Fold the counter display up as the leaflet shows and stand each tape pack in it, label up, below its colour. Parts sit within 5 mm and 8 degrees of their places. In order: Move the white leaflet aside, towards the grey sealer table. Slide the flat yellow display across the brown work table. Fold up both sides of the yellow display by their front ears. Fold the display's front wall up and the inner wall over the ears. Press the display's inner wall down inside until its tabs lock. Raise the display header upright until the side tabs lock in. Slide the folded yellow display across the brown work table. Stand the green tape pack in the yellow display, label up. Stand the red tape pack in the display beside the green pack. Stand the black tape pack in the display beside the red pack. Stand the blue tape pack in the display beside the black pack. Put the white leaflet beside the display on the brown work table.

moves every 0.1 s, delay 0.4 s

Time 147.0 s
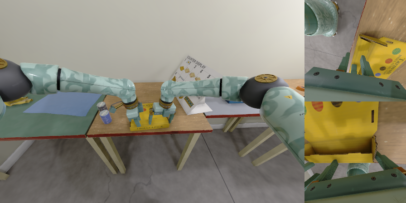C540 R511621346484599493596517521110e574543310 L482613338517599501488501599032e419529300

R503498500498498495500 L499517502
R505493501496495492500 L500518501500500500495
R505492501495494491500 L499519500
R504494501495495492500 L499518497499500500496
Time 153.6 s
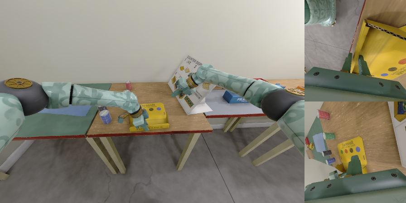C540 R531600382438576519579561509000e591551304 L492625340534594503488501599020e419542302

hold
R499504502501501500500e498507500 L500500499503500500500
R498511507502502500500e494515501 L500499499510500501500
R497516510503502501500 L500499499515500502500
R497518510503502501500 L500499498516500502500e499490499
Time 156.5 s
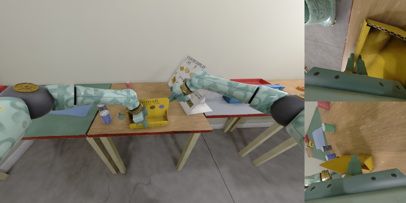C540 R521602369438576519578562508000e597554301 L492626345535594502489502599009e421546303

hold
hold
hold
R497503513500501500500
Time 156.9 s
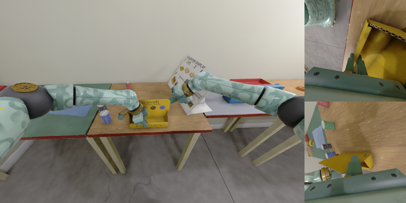C540 R522602366438576519578562508000e601553299 L492626344535594502491501600009e420546303

R500503527501503499500e483500510
R516498527e491497506
R534491517500501499510e505496498 L500504499
R541489498499502496509 L500502498501501501500
R538489480499503492508 L499501497502503501500
R536488468499502490500 L499500497
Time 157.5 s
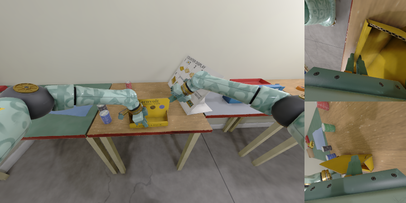C540 R521602371438576520578562507000e597553301 L492626345535594501490503599009e421546302

R535489463499502489518
R535489461498503489500
R535489460498503489509e528482470
R535489460498502488500
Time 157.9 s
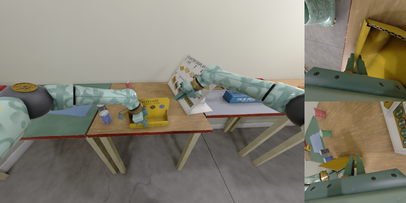C540 R535598372442579521581558504008e605549296 L492625344535594502490502600008e420545302

R535489461497502488509
R535489461497502489500
R535488461498502489509
R535488460498503488500
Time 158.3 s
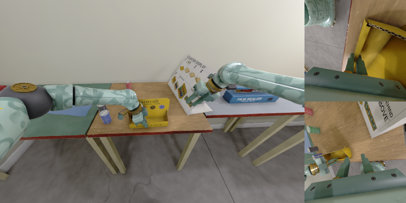C540 R553593354459588522590543499035e619542284 L492625344535594502492501600008e420546302

R535488460497503488509
R535488461497502488500
R536488461497502488508
R535488462498503489500
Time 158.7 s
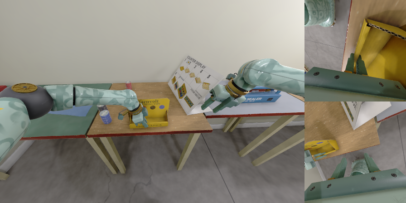C540 R568588337475594521596527495053e628539270 L492626344535594502492501600008e420546302

R531489466498503490500
R518493479498501494500
R506498493
R501500499499500499500
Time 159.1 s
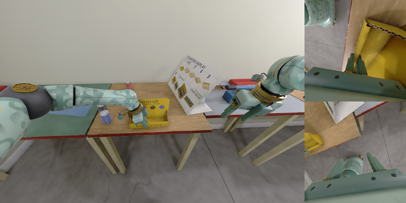C540 R582583322490598519599512491070e635540255 L492626344535594502492501600008e420546302

R500500500
hold
L499500499
L498500498 B501499500
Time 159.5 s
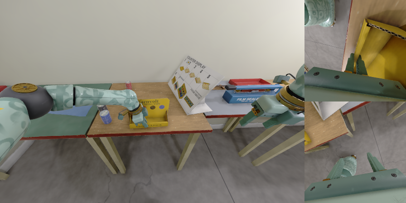C540 R592580310501598518599501488070e637542247 L492626344535594502492501600008e420546302

L497500498 B502498499
L497501497 B502498499
L497500497 B502497499
L495500495 B503496499
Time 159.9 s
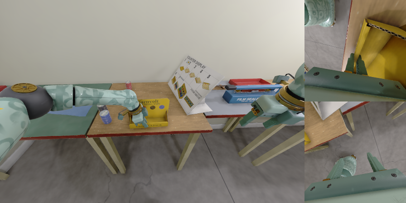C540 R592580310502598517599500488070e637542247 L492626344535594502492501600008e420546302

L495500495500499501500 B504496499
L494501495 B505496498
L493501494 B505495498
L492501493 B506494498
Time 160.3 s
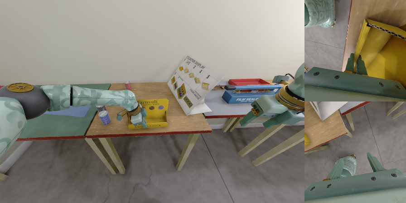C540 R592580310502598517599500488070e637542247 L490626343535594502492501600008e418545302

L491500493 B506493497
L490500493e492494497 B506493497
L491500492499499501500e493493497 B507493497
L490500490e492496497 B508492497
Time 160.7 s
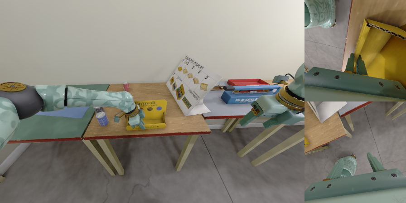C540 R592580310502598517599500488070e637542247 L487626341535594503491500600008e415544300

L489501491e489495495 B508491497
L488501490 B508491497
L488500490500499501500 B509491497
L487501489 B509490496
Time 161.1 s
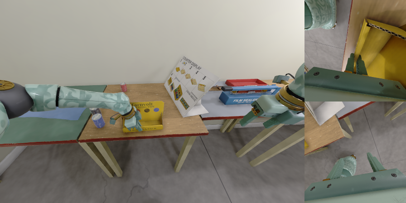C540 R592580310502598517599500488070e637542247 L484625338535594503490500600008e411542299

L487501489 B510490496
L487500488499499501500 B510490496
L486500488 B510489496
L485501488500499501500 B510489496
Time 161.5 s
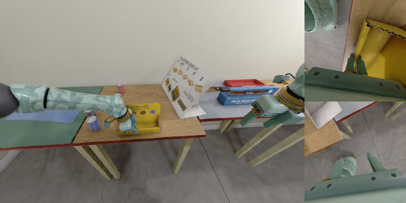C540 R592580310502598517599500488070e636542247 L478625333535594504489500599008e405540296

L486501487 B511489496
L485500487499499501500 B511488496
L485500487 B511488495
L485501486499499501500 B511488495
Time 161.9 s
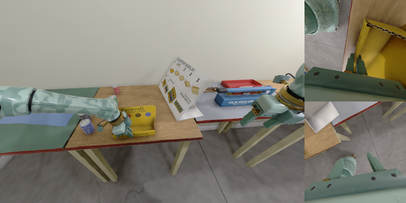C540 R592580310502598517599500488070e637542247 L473625328535594504488501599008e399539293

L485501485 B512488495
L485501486500499501500e489495490 B512488496
L485501486 B512488496
L485500486499499501500 B511487495
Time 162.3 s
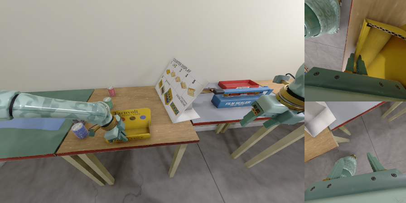C540 R592580310502598517599500488070e637542247 L466625323535594504487500599008e393538289

L485501486499499501500 B511487495
L485501486 B512488496
L485500486499499501500 B512488496
L485501486 B512488495
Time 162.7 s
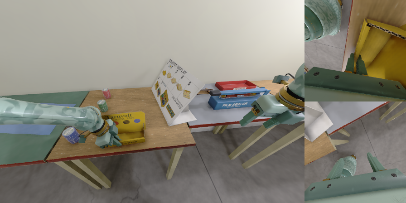C540 R592580310502598517599500488070e636542247 L459626316535594505485500599008e385537282

L485501486500499501500 B511488495
L485500486500499501500 B511488495
L486500486 B511488496
L487501487 B511488496
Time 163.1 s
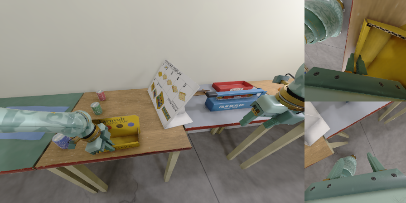C540 R592580310502598517599500488070e637542247 L453626310535594505484501599008e380537276

L487501487499499500500 B511489496
L487500487 B510489496
L487501487500499501500 B510489496
L488501487500499501500 B510490496
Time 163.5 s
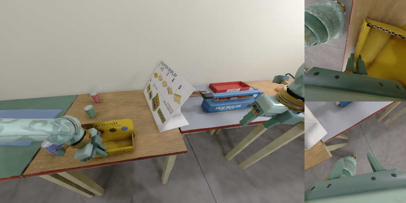C540 R592580310502598517599500488070e637542247 L446625304534594506482500598008e374538269

L488500488 B509491496
L488501489499499501500 B509491496
L489501489 B509491497
L490501490 B508491497
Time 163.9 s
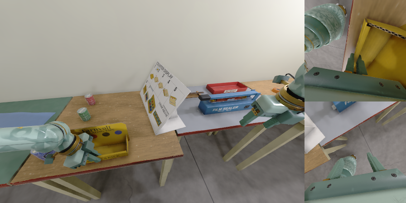C540 R592580310502598517599500488070e636542247 L440626298535594507481500598008e368540259

L491500490 B507492497
L491500490500499501500 B507492497
L492501491 B507493497
L493501493 B506493498
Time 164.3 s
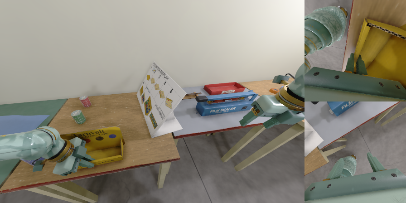C540 R592580310502598517599500488070e636542247 L435626293535594506480501598008e365542251

L493501493499499501500 B506494498
L493501493 B505495498
L494501494 B504495498
L495500495 B504496499
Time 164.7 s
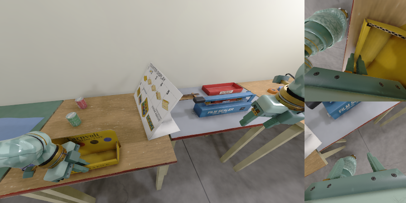C540 R592580310502598517599500488070e637542247 L432626290535594507479500598008e363544243

L496500495 B504497499
L496501496 B503497499
L496501497 B502497499
hold
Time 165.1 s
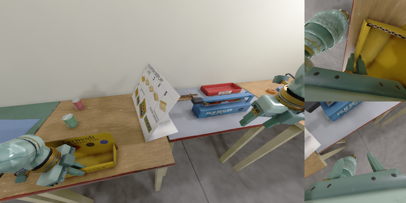C540 R592580310502598517599500488070e637542247 L429626287534594507478501598008e361546237

L499501499 B501499499
L499501499
hold
hold
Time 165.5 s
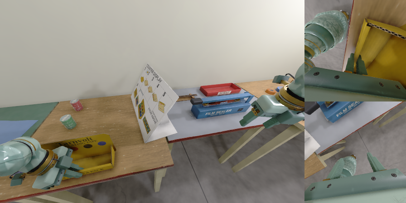C540 R592580310502598517599500488070e637542247 L428626285534594507478501598008e361547233

hold
L500499517500500500500
L499499535500501500500e506492535
L500500542e507496537
L500500541e509501534
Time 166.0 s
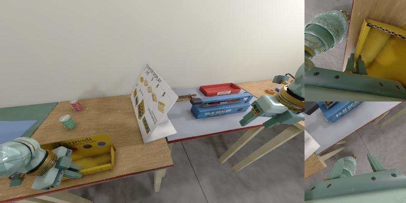C540 R592580310502598517599500488070e637542247 L427626285535594507478501598008e361548233

L500500540500500500500
L500500540
L500500541501501500500
L500499541
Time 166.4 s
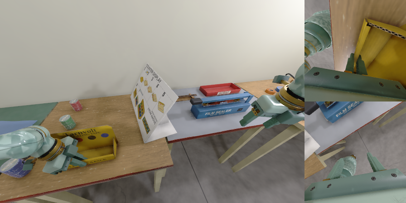C540 R592580310502598517599500488070e637542247 L427625297535594506480501598008e363545244

L499500540
L499500540500501500500e517499529
L499499540e519500529
L500499541e520503527
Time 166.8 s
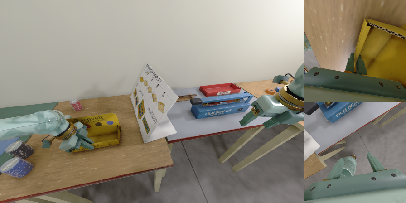C540 R592580310502598517599500488070e637542247 L427626315535594506480501598008e368545259

L500500538e521505526
L500500534
L500500520501500500500
L500500506
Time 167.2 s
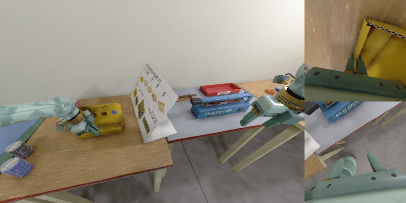C540 R592580310502598517599500488070e637542247 L427625331535594505482501598008e376545272

hold
hold
L500500499500500500514
hold
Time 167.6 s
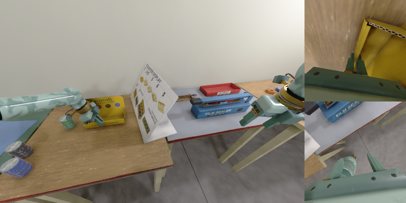C540 R592580310502598517599500488070e637542247 L427625347535594505482501598008e384547281

hold
hold
L499496499
L492479497
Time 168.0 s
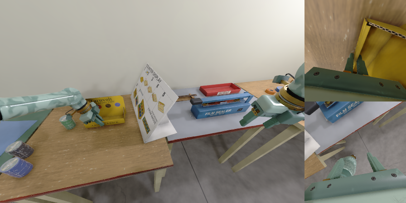C540 R592580310502598517599500488070e637542247 L427625347535594506482500598022e384547281

L485462492500500500512
L481458481
L479462472500501500516e478481470
L478466468
L479470470500502502506
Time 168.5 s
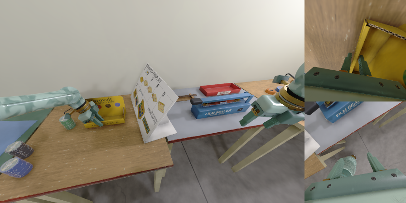C540 R592580310502598517599500488070e637542247 L426622347535594506482500598022e382546280

L479480479501507506500
L479490490503512511503
L479498499505516515500
L479502504506519517503
